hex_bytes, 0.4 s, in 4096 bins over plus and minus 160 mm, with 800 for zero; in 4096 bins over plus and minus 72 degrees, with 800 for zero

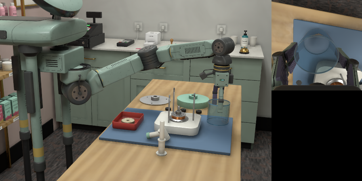R 343 479 1426, 0 100 0, -11 0 -99, 87. Base. Camera 564, 0 28 96, 100 0 0

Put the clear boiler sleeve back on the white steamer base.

7628444078007FD81E5A5800800800
